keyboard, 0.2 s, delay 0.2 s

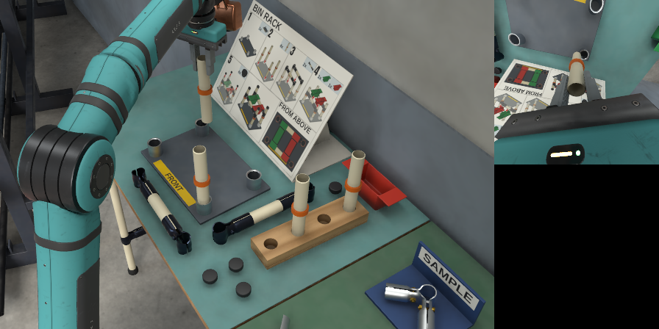R -107 767 1141, 0 100 -1, -86 1 51, 28. Camera 1798, 0 69 72, 100 0 0

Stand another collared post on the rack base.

> a2 f4 w1 x27
